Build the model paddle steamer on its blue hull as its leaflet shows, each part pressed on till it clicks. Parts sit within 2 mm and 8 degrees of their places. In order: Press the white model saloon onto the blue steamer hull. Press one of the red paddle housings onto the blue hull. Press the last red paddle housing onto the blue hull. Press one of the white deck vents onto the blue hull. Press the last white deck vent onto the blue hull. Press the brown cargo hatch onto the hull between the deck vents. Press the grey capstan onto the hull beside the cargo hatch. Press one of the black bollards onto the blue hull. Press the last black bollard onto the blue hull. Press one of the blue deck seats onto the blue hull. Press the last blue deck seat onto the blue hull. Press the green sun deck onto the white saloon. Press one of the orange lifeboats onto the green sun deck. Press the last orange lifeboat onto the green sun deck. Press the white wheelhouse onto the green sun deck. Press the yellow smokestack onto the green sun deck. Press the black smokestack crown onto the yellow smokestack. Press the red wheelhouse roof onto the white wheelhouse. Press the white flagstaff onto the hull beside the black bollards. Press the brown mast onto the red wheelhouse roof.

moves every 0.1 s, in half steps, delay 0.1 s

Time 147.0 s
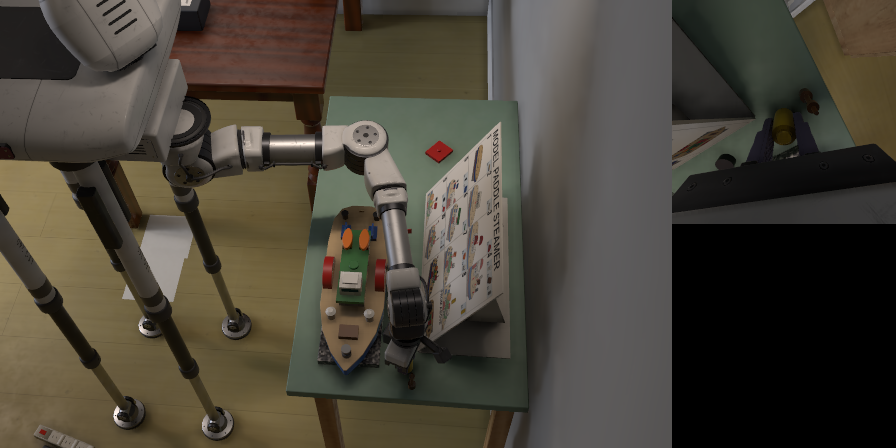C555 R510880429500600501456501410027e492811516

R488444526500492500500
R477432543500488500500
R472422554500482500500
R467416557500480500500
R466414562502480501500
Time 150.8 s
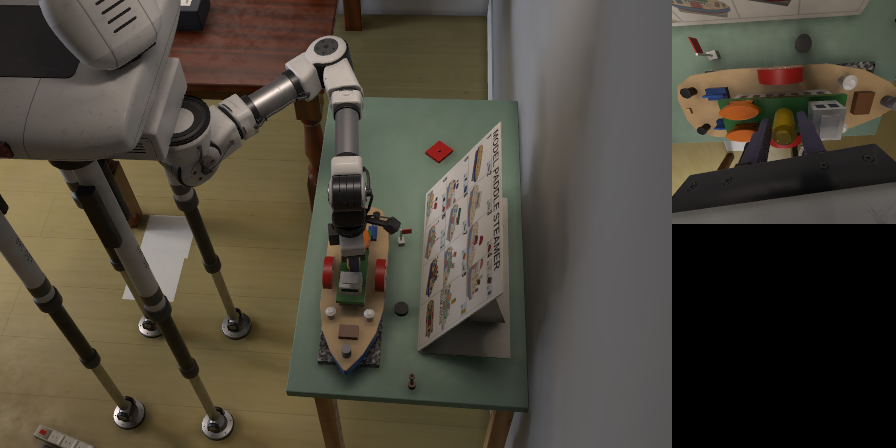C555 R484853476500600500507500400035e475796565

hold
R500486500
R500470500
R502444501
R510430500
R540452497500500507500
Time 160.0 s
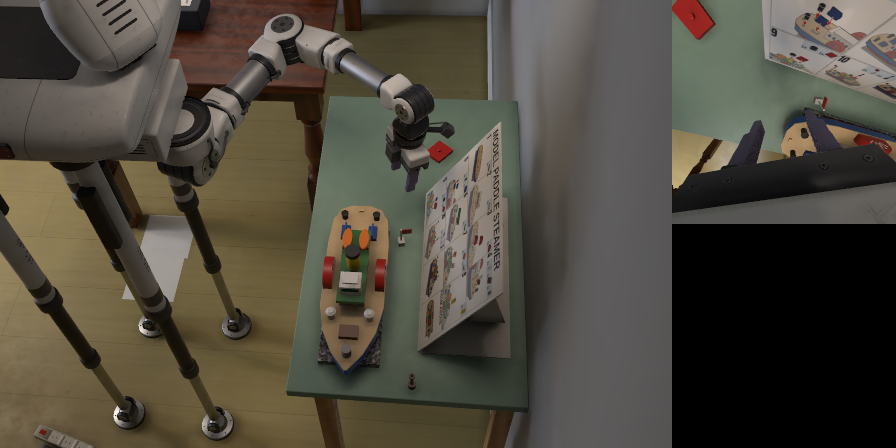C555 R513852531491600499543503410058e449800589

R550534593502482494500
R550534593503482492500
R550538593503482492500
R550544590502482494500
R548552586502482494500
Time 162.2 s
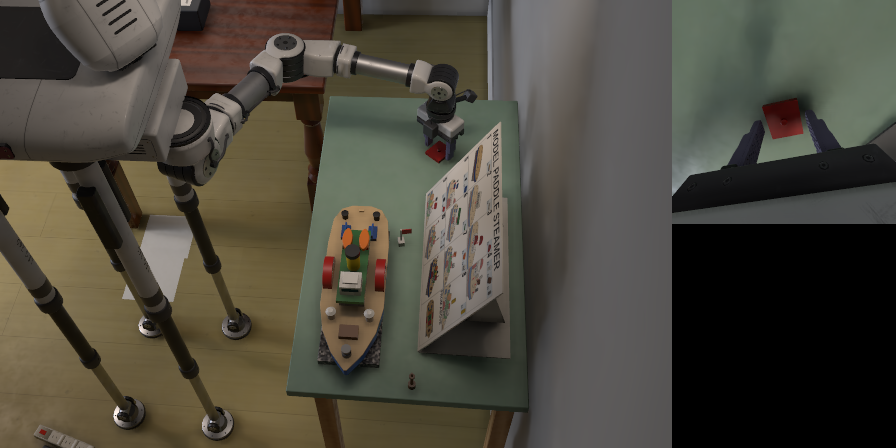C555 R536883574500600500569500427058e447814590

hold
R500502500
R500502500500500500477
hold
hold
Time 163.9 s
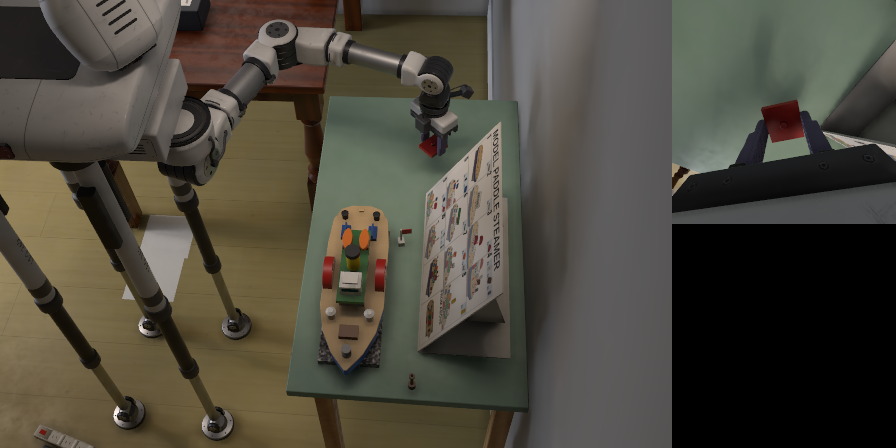C555 R530864562501600501561500421046e445806592

R452452404500520503500e505482496
R452458398499522502500
R452462398499522502500
R452464398499522502500
R452462398499522502500
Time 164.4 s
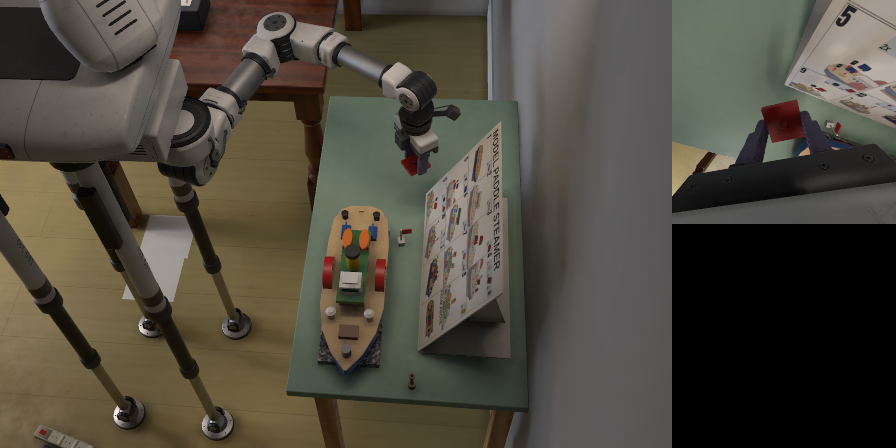C555 R518852537500600501545501411046e446800591

R450462400500524500500
R452462398500524500500
R452462398499522502500
R453462399499522502500
R450462400499522502500
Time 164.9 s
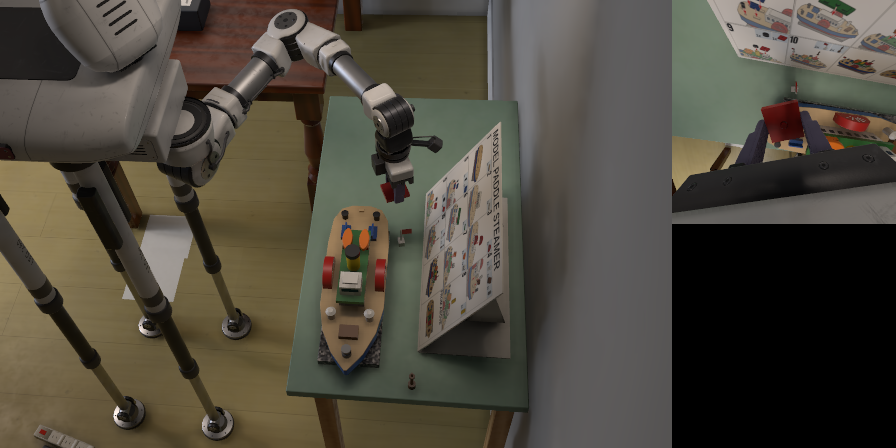C555 R505842511500600501526501404046e454794585

R450462400500522500500
R452464398500522500500
R453470397497522500500
R450484397497524500500
R449500396499524502500
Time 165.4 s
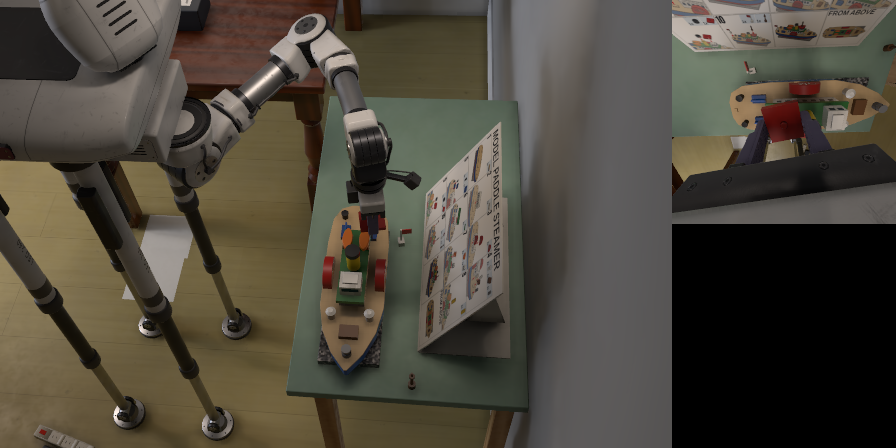C555 R493833485501600500507500400046e467786572

R450516397500522500500
R454528402500520500500
R470544434500514500500
R486554472
R496546495497502500500
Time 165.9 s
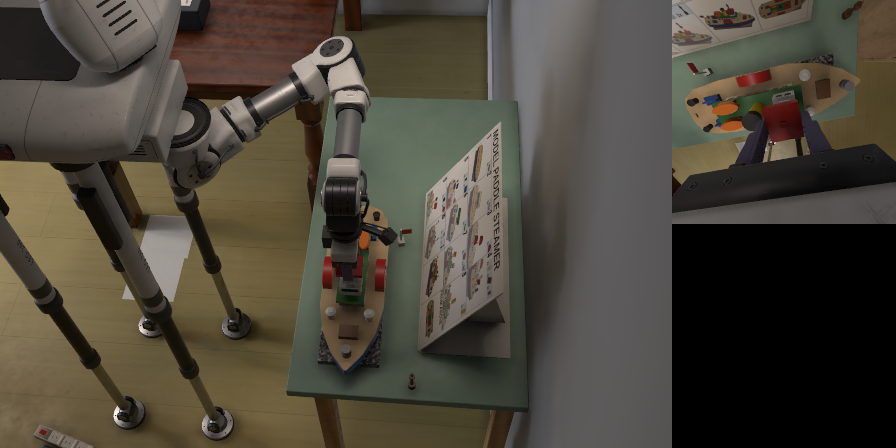C555 R482840462501600501490501401046e480785552

R500528500
hold
R500504500
hold
hold
hold
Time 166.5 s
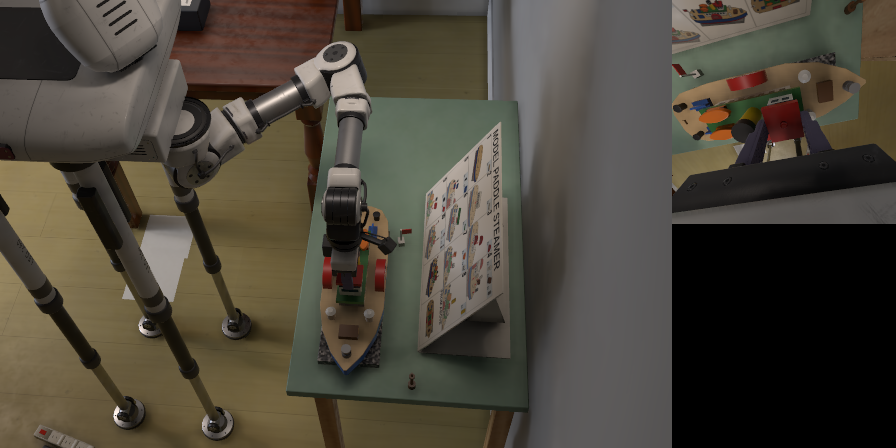C555 R482846462501600500489500401046e481789552

R502506501
R502512501
R502514501
R502512501
R500512500
R500510500
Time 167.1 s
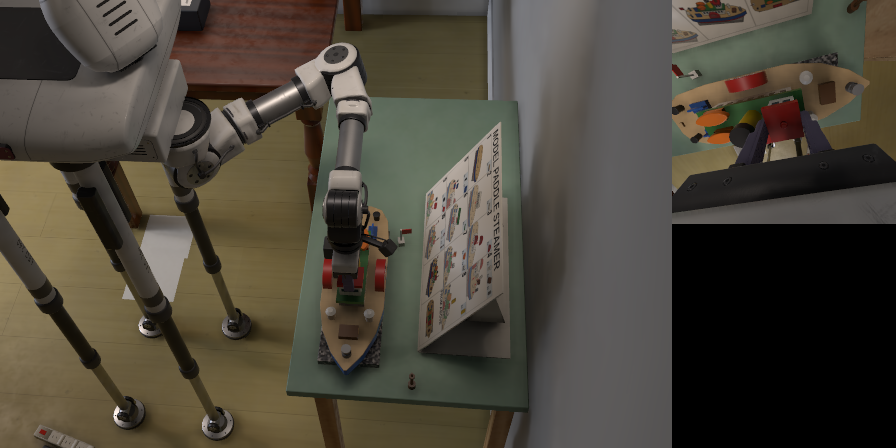C555 R483848462501600500489500401046e481790552

R500512500
R502510501
hold
hold
R502504501502500501514
R502500501500500500504
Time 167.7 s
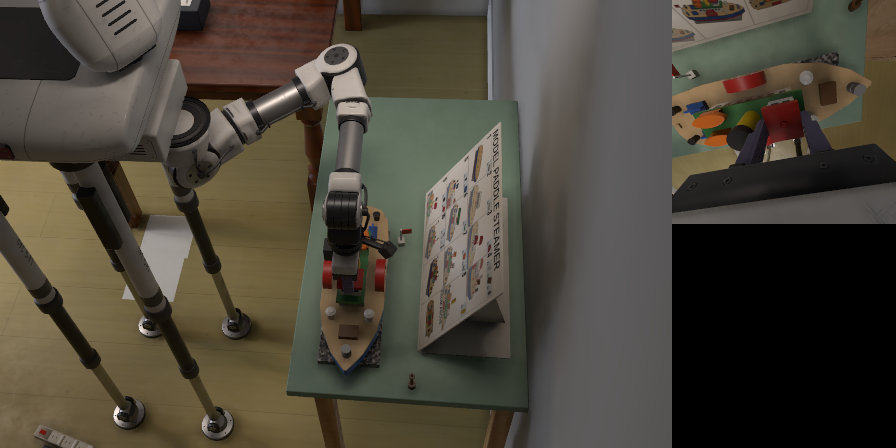C555 R482849462501600500489500401046e481791552

hold
hold
hold
hold
hold
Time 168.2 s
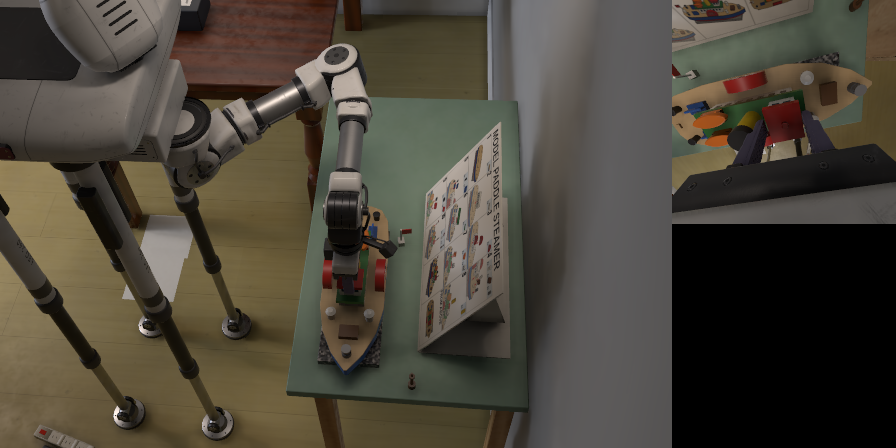C555 R483849463501600500489500401050e481791553

hold
hold
R500500497
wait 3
R500486500
R500468500
R500444503
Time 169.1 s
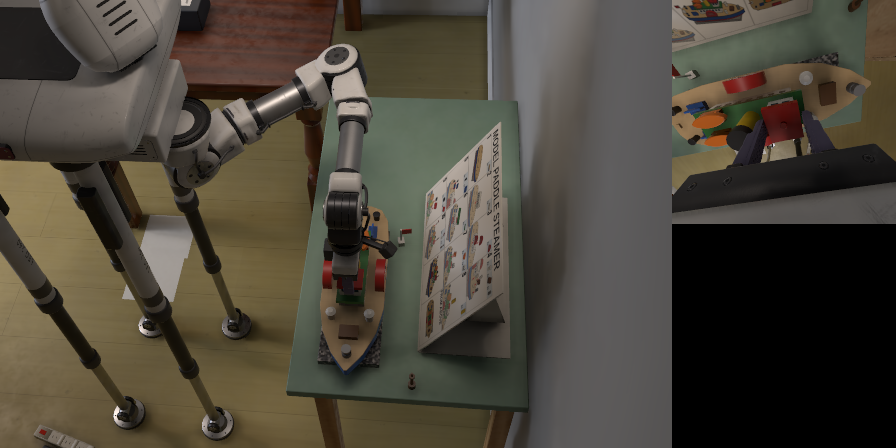C555 R482849462501600500489500401050e481790552

R506428509
R524436538502496501500
R542458570502492501481
R555488589500488500500
R557516591500488500500
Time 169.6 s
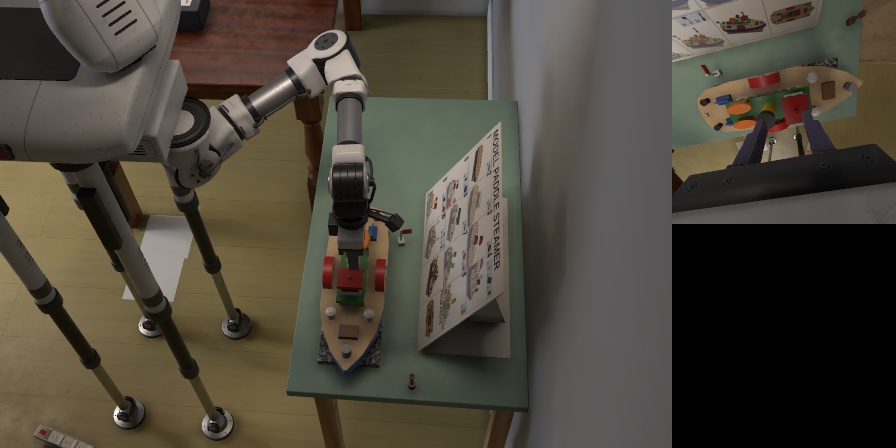C555 R487834470500600500492500400050e477785558

R552546584500490500500
R545566577503492500500
R544576574501492498500
R544578571501492498500
R544578571500492500500
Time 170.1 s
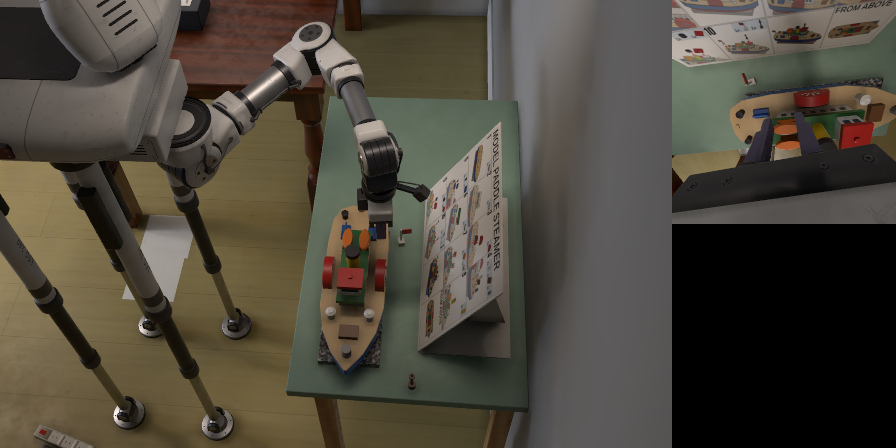C555 R500846491500600500501500400031e467794574

R544576568500492500500
R535568557501492498500
R523556540
R511538518
R505524506
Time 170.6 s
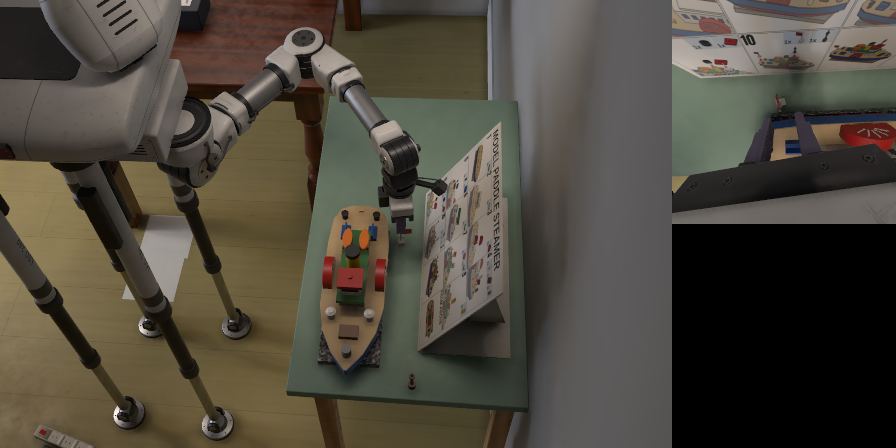C555 R509864506500600501507501400031e460804581

hold
R500502500
hold
R500500500
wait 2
R500512500500498500500
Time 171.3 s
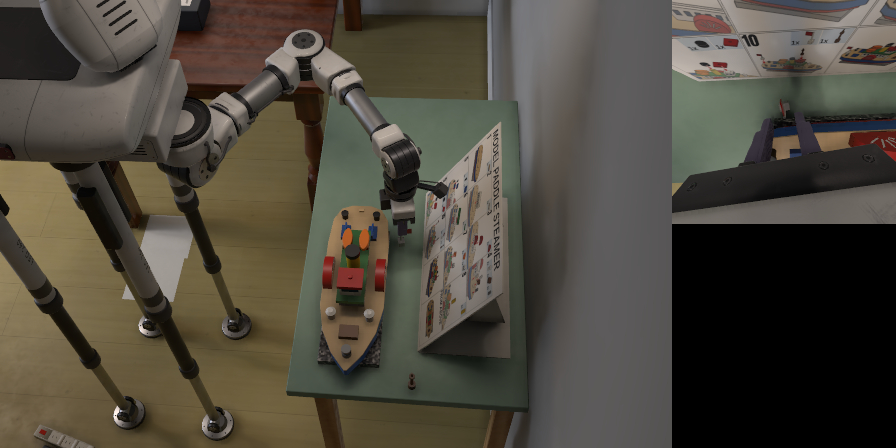C555 R510867507501600501507501400031e460805582

R500526500
R498544499499498502500
R498554499
R500558500
R500550500
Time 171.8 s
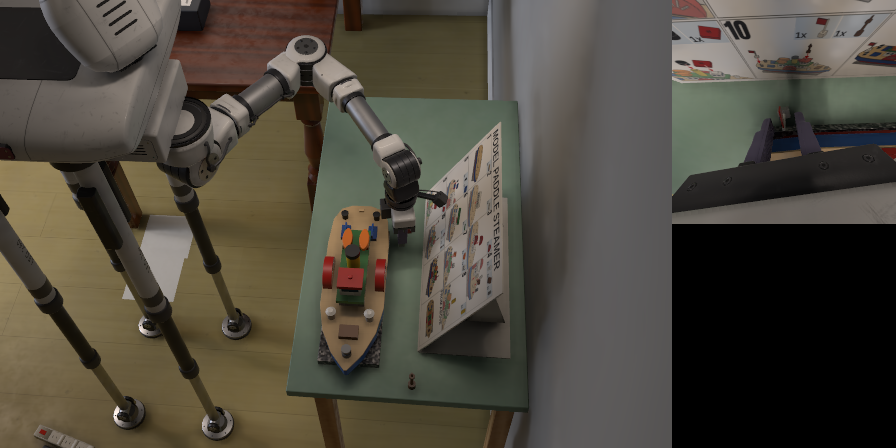C555 R510877507500600500508500400031e460809581

R500534500
R500518500
R500508500
hold
hold
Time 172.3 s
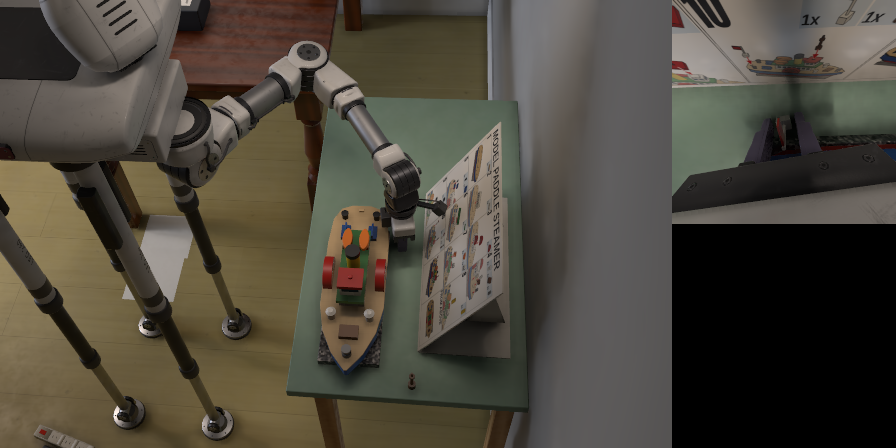C555 R510883507500600500508500400031e460813581

R500498500500500500478
hold
hold
hold
hold
hold
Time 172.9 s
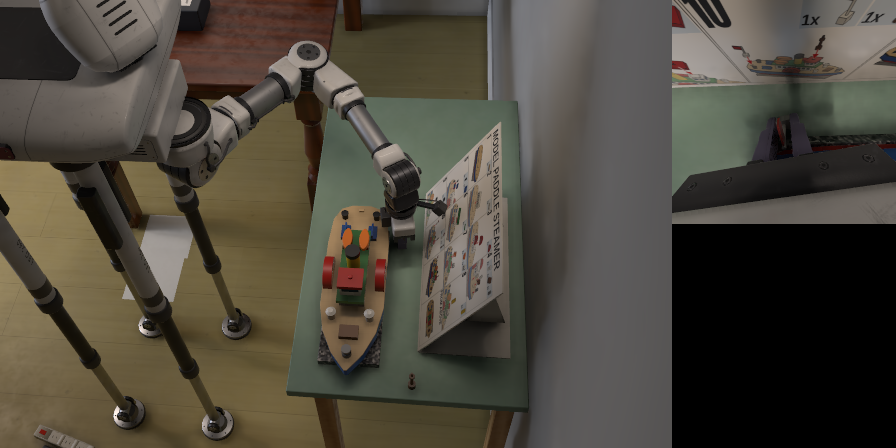C555 R510883507500600500508500400018e460813581

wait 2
R500482503500498500500
R501460506500496500500e495488504
R500434517500486500500
R497418530500474500500
R495418539500466500500
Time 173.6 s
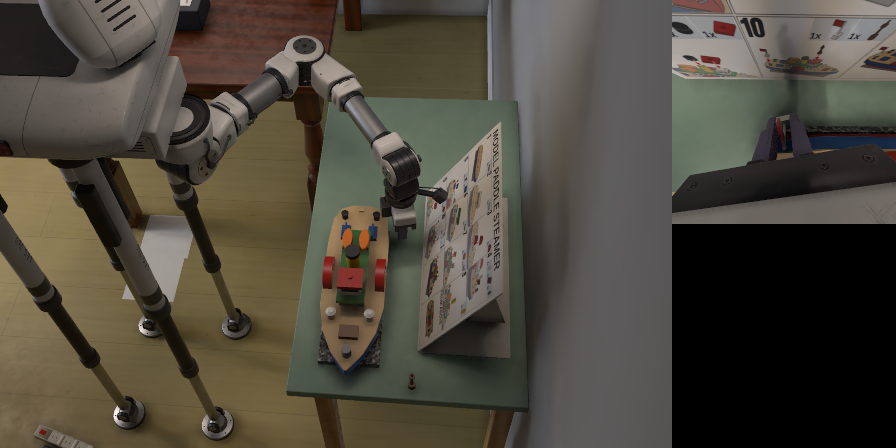C555 R510874509500600500515500401018e459810582

R495428539500462500500
R494456538502460501500
R489482534502460501500
R487494530500460500500
R485494526500460500500
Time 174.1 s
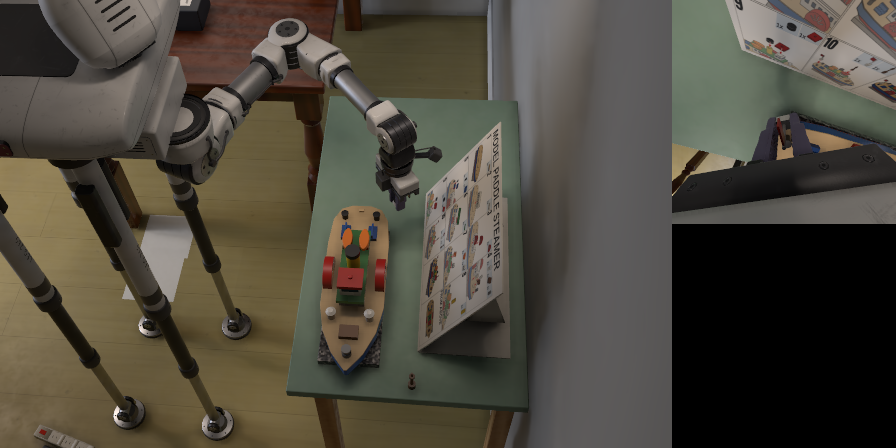C555 R508861519500600501548501412018e451802588

R481494521500460500500
R480494517500460500500
R476494512500460500500
R476494509500460500500
R472494504500460500500
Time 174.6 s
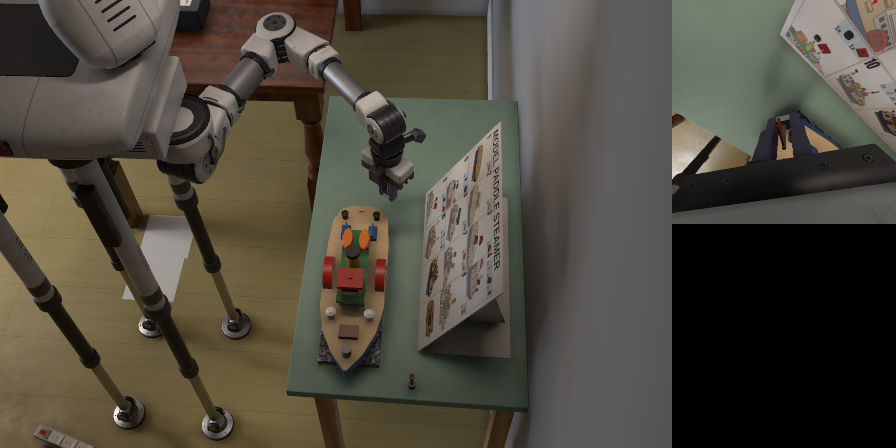C555 R502859524500600501576500435018e445801592

R470494500499460502500
R468494496499460502500
R466494492500460500500
R462500487500460500500
R462506484500462500500
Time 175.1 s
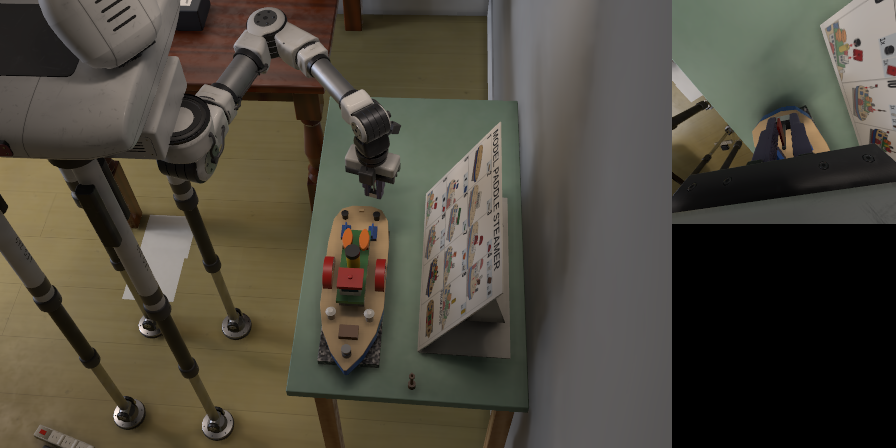C555 R494858523500600500594500467018e440799594

R468518483500468500500
R474526485500476500500
R484528491499486502500
R494522498
hold
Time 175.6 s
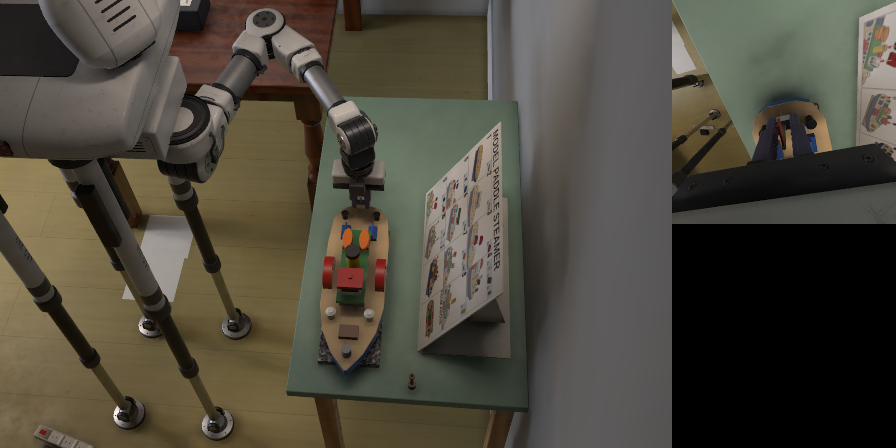C555 R488863519500600500599500488018e438800595

hold
hold
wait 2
R500508500500498500500
R500514500
R501516498
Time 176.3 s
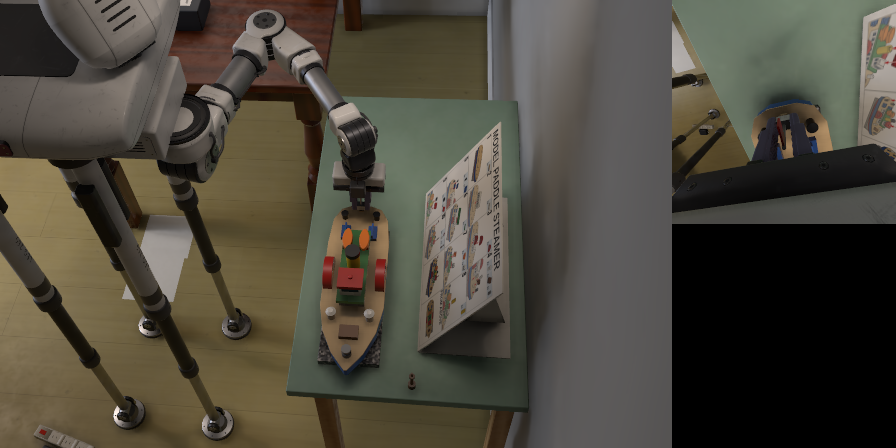C555 R488865520500600500599500489018e438801595

R502512501
R500510500
R500510500
R500510500
R500508500
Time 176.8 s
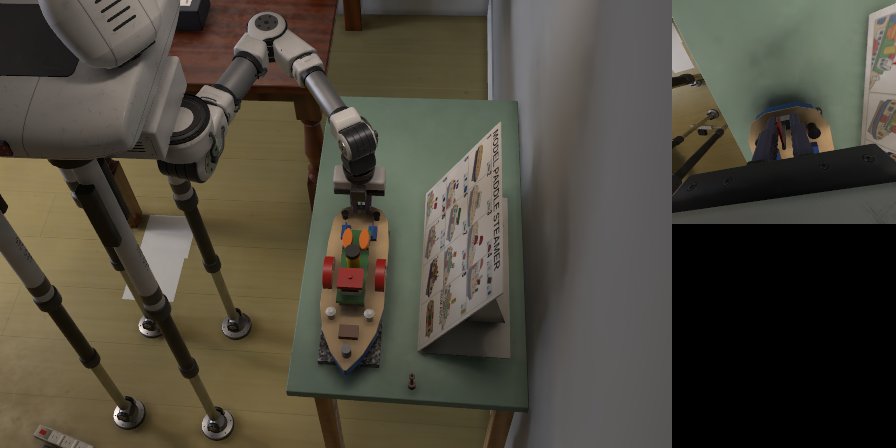C555 R488868520500600500599500489018e439802595

hold
hold
R501504498500500500514
R501500498500500500509
hold
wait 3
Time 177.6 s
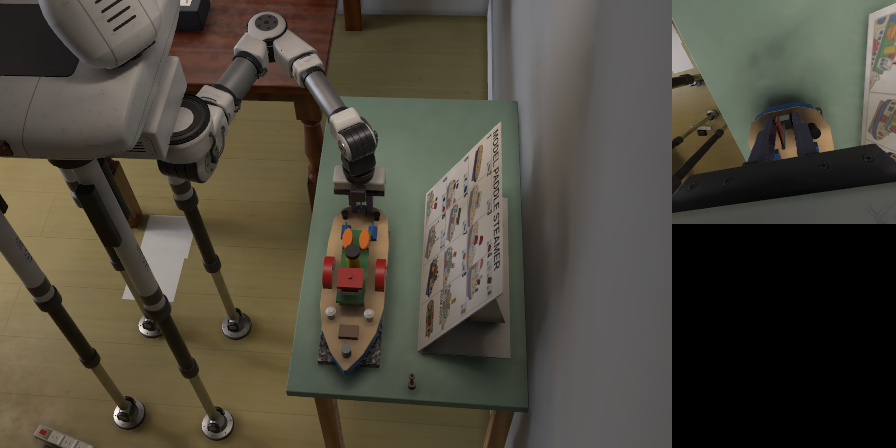C555 R488868519500600500599500489031e439802595

hold
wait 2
R499482502
R500462500e498486499
R501434496e504476495
R502420487e509462492
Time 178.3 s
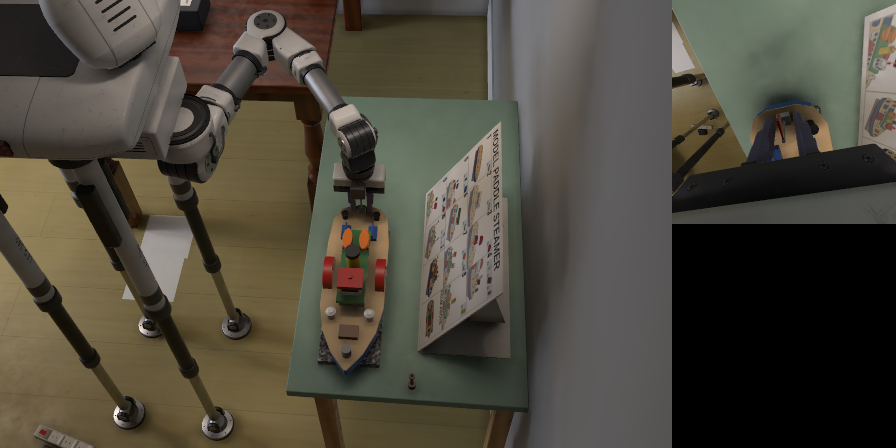C555 R488864520500600500599500489027e438801595

R509422462e538458476
R516440432e567462458
R522458409e588468444
R525472398
R524484395
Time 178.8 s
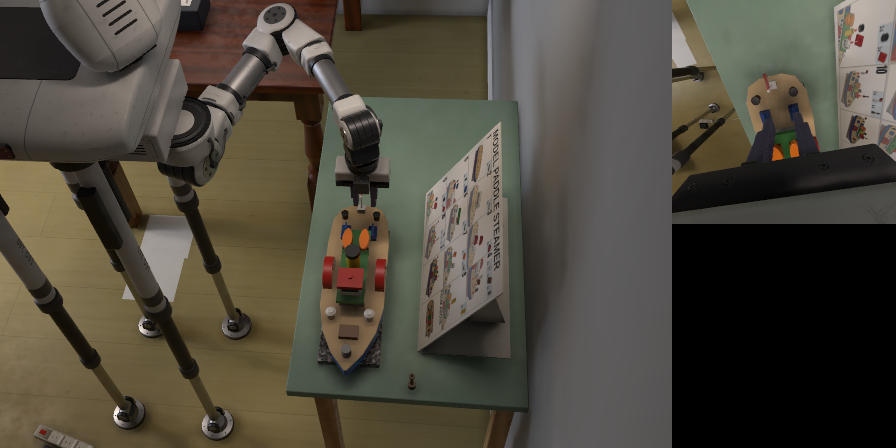C555 R491847507500600500599500489027e450792587

R525496394500500500500
R525504394
R525508394
R524516395
R523524397
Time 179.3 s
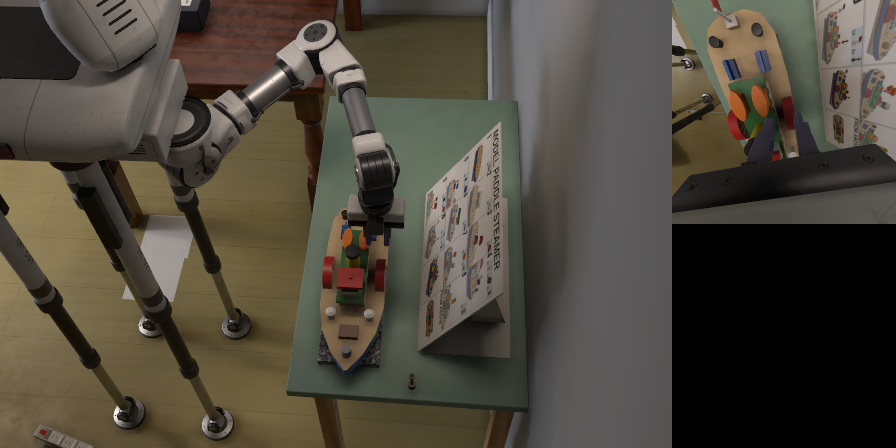C555 R497846480500600501599500489027e472788566

R525528398
R526530397
R525530398
R525530398
R525528398
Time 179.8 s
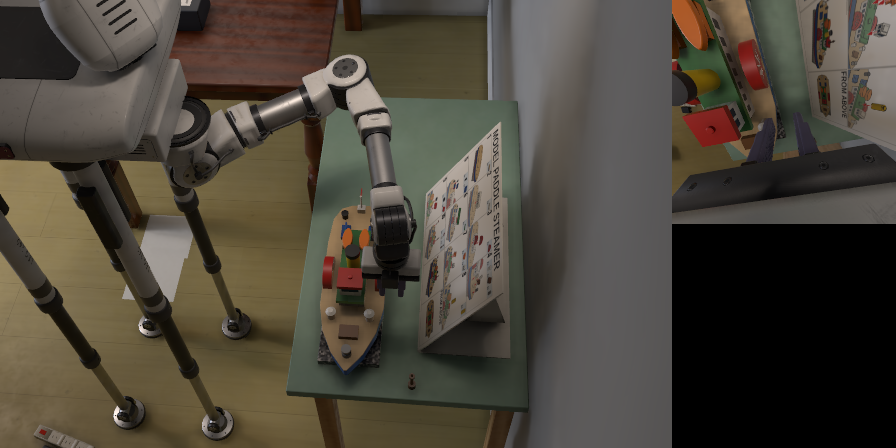C555 R504853453500600501599500489027e486791541

R525528398
R525528398
R525530401
R520530417
R515530441
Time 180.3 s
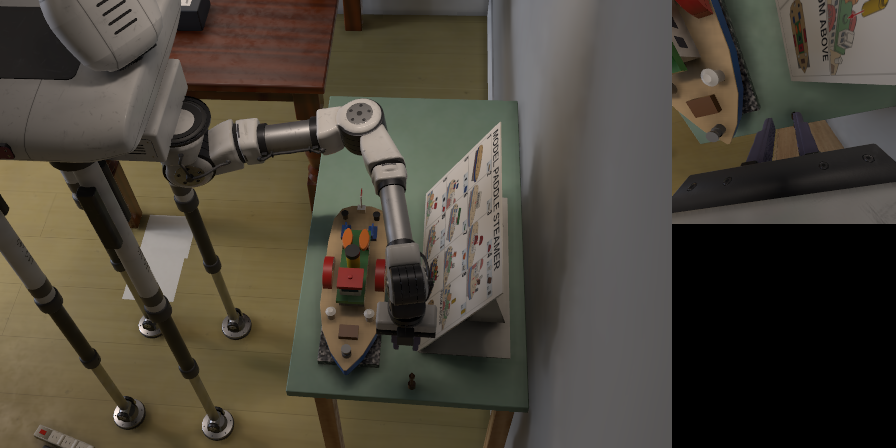C555 R510860427500600501599500489027e492796514

R510524470
R504520491
hold
hold
R500500500
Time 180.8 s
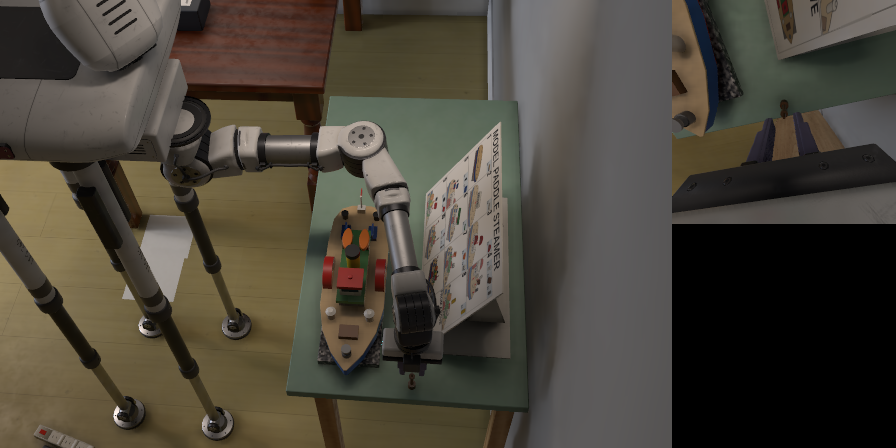C555 R512866419500600501599500489027e492799506

hold
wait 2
R500508500501498498500
R500518500
R500530500
R502540501
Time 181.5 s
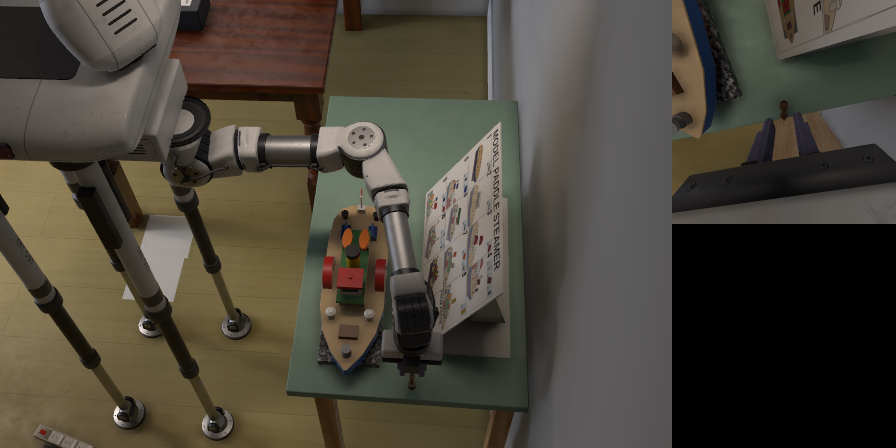C555 R512868419501600501599499490027e492800505

R500550500
R500556500
R500548500
R500538500
R500524500
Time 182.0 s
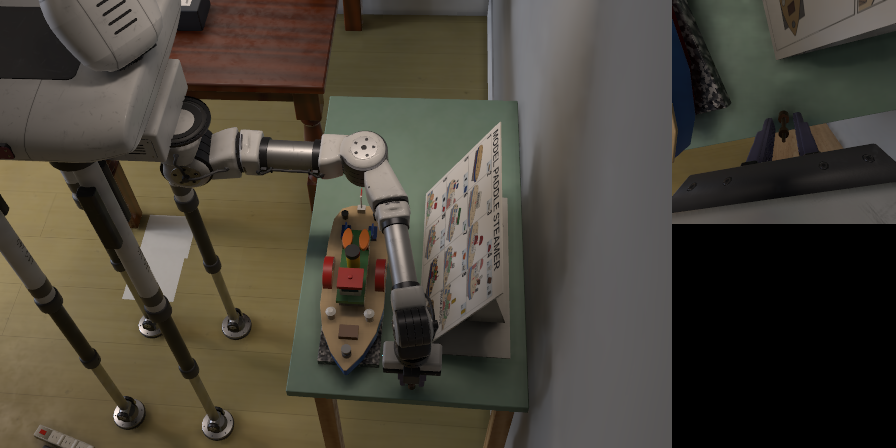C555 R512880419501600501599499490027e492806505

R501512498
R500504500
R500502500
R500502500500500500481
hold
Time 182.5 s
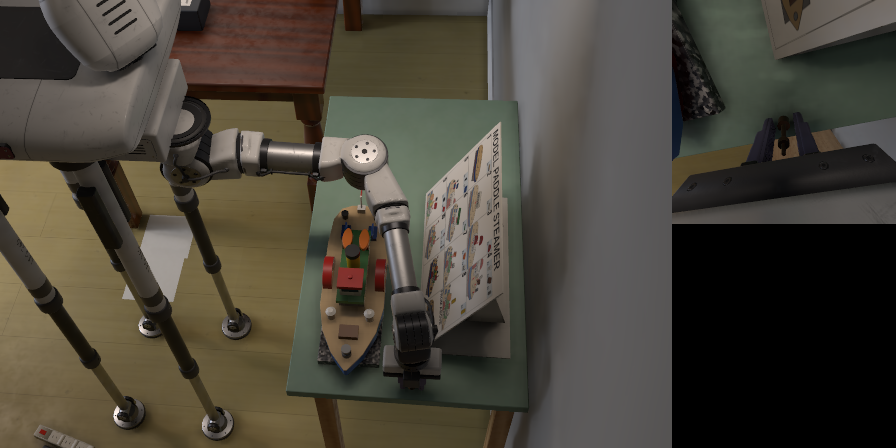C555 R512883419501600501599499490027e492808504

hold
hold
hold
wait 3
R498484503
R493466510
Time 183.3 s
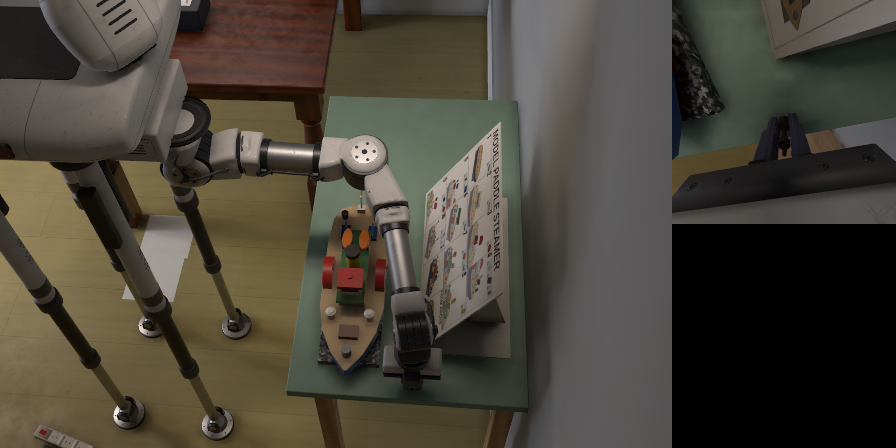C555 R512883419501600501599499490015e492808504

R483450525e502478534
R473440542
R465434553
R461430558
R458430561
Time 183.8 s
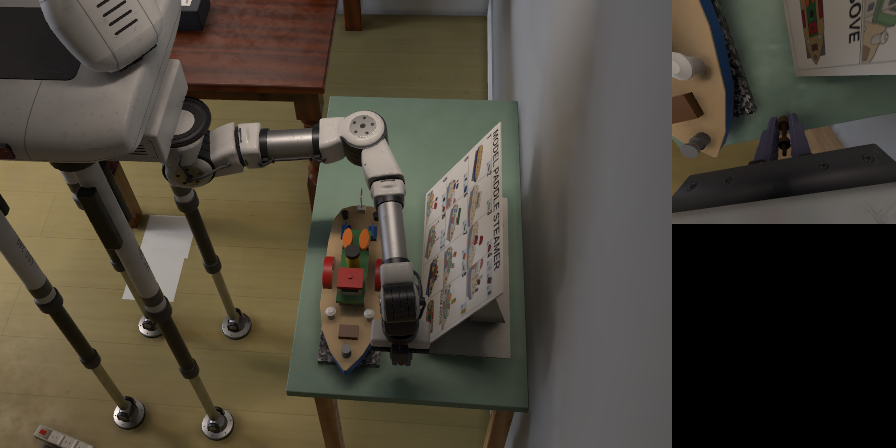C555 R506869428501600500599499490015e492801514

R458430561500500503500
R460428560
R458430559
R457430560
R457432563
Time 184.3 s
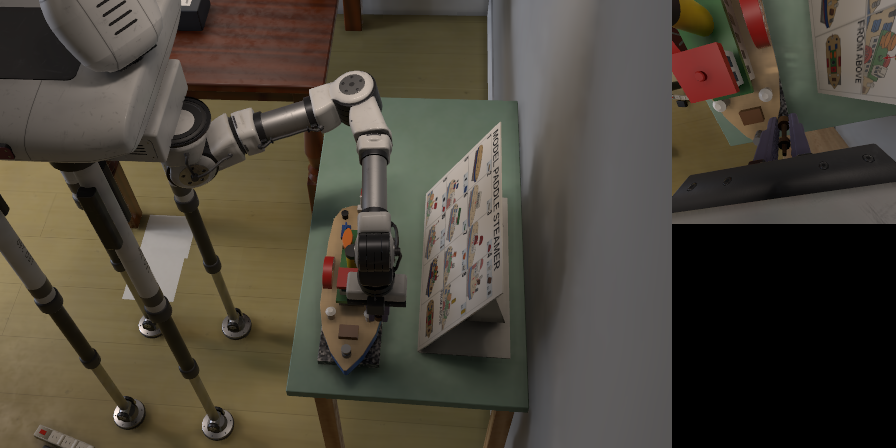C555 R495851443501600500599499490015e489790531

R455446569
R450464573
R456484565
R467498550
R481512528
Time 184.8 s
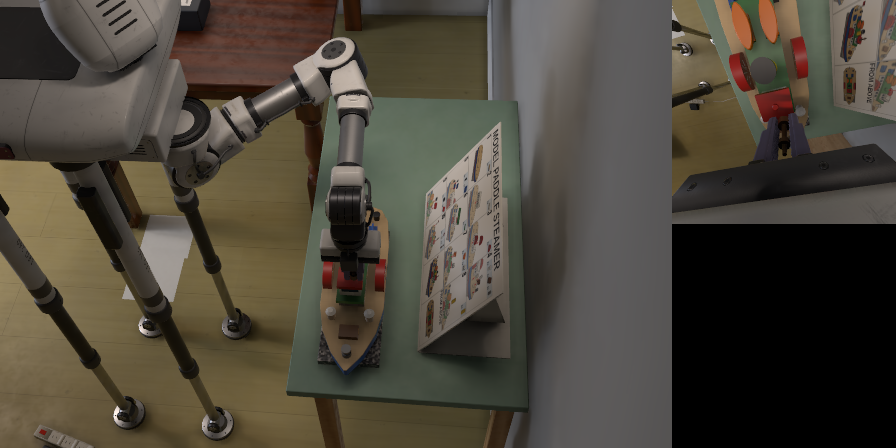C555 R484841460501600500599499490015e481783549

R493516510
R500512500
hold
hold
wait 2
R500506500
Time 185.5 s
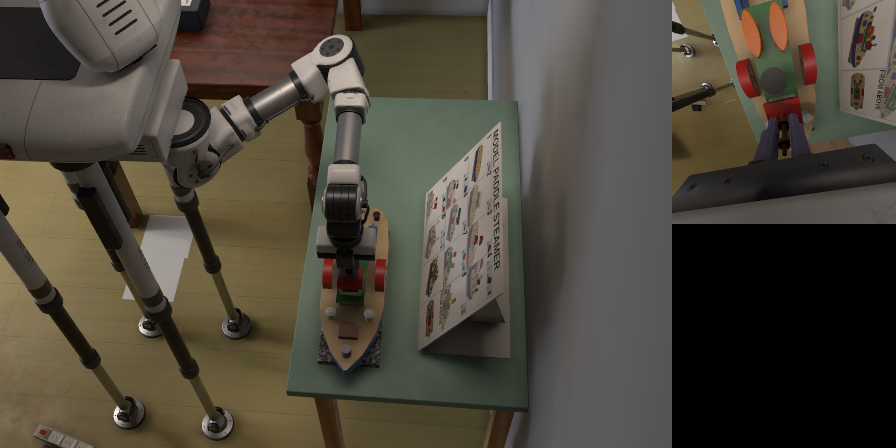C555 R482843462500600500599500490015e480784552

R500512503500500497500
R500516503
R500514500
R500510500
R500510500
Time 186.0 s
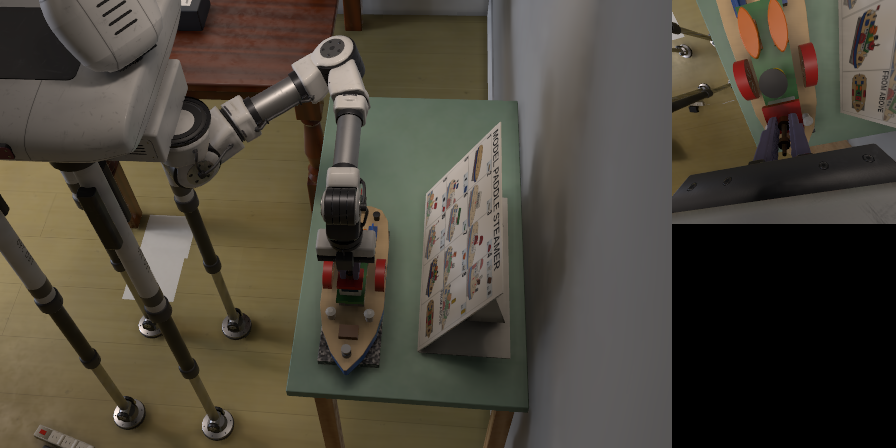C555 R482846462502600500599498490015e480785552

R500508500
R500508500
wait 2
R500504500500502500515
R500500500500502500510e503510500
Re503508500
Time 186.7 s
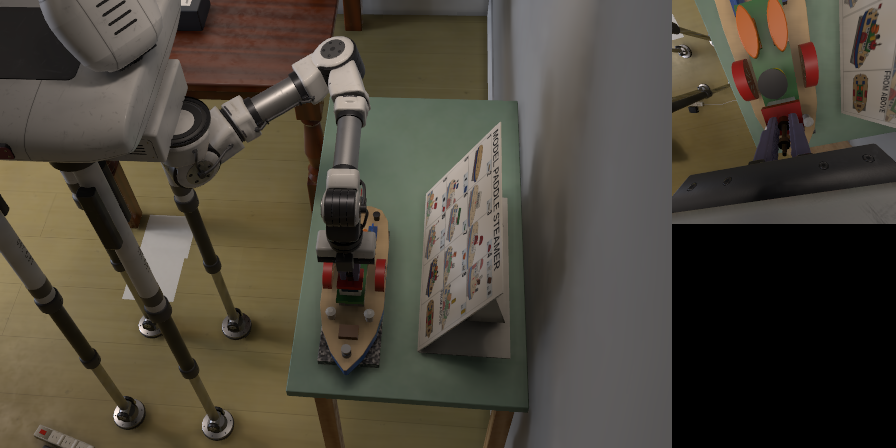C555 R482847462502600500599498489015e480786552

hold
R500500500500500500500
hold
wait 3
R500482500
R500462500500500500535
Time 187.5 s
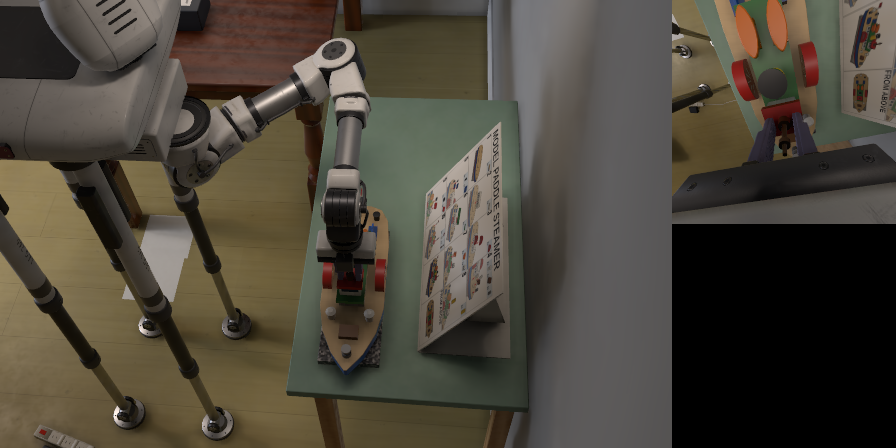C555 R482847462502600500599499489025e481787552

R499440502
R497424500
R492410501
R486404502
R480414507
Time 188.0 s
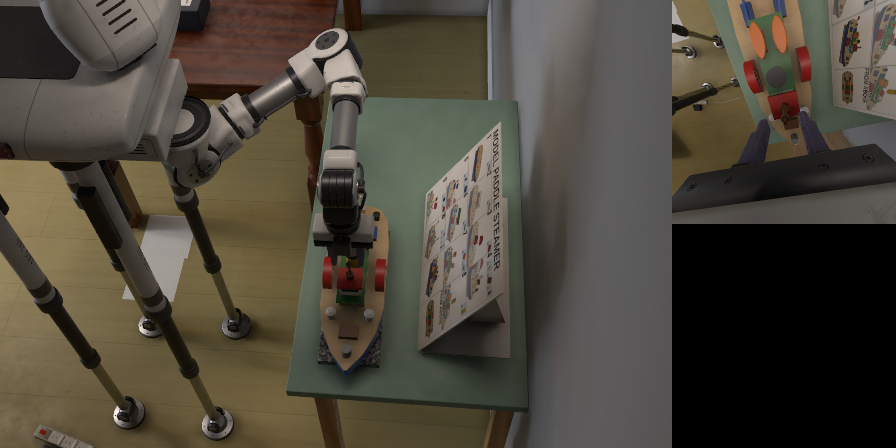C555 R482831463502600500599498489049e478779552

R476432509500500503500
R478456509
R484474505
R490488503
hold
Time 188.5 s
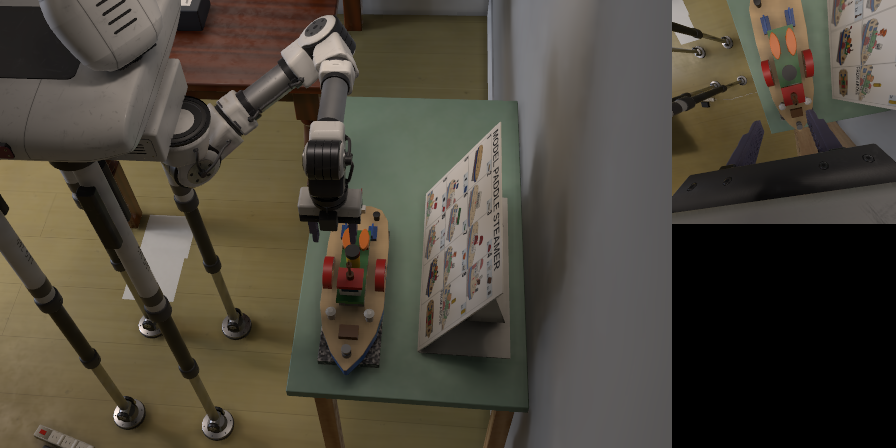C555 R477815464501600500599499489060e475772553

hold
hold
hold
hold
hold
